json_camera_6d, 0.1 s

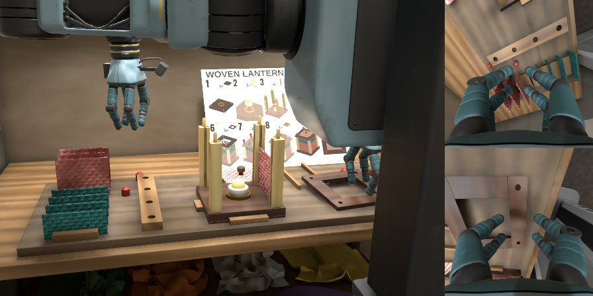R 316 75 969, -1 95 31, 33 29 -90, 46, tips 19 -31 131, 19 31 131, -19 31 131, -19 -31 131. L -199 -58 962, 1 96 28, -23 27 -93, 18, tips 18 17 131, 19 -17 131, -19 -17 131, -19 17 131. Base. Camera 414, 0 -96 -28
{"right": {"position": [0.316, 0.075, 0.969], "rotation": [0.944, -0.092, 0.315, 0.328, 0.291, -0.899], "gripper": 0.046, "thumb": [0.019, -0.031, 0.131], "index": [0.019, 0.031, 0.131], "middle": [-0.019, 0.031, 0.131], "ring": [-0.019, -0.031, 0.131]}, "left": {"position": [-0.199, -0.058, 0.962], "rotation": [0.974, 0.053, -0.221, -0.227, 0.274, -0.935], "gripper": 0.018, "thumb": [0.018, 0.017, 0.131], "index": [0.019, -0.017, 0.131], "middle": [-0.019, -0.017, 0.131], "ring": [-0.019, 0.017, 0.131]}, "base": [0.000, 0.000, 0.000]}

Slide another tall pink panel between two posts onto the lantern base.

{"right": {"position": [0.316, 0.074, 0.969], "rotation": [0.944, -0.092, 0.315, 0.329, 0.291, -0.899], "gripper": 0.046, "thumb": [0.019, -0.031, 0.131], "index": [0.019, 0.031, 0.131], "middle": [-0.019, 0.031, 0.131], "ring": [-0.019, -0.031, 0.131]}, "left": {"position": [-0.271, -0.038, 0.973], "rotation": [0.999, -0.006, 0.042, 0.042, 0.278, -0.960], "gripper": 0.018, "thumb": [0.018, 0.017, 0.131], "index": [0.019, -0.017, 0.131], "middle": [-0.019, -0.017, 0.131], "ring": [-0.019, 0.017, 0.131]}, "base": [0.000, 0.000, 0.000]}
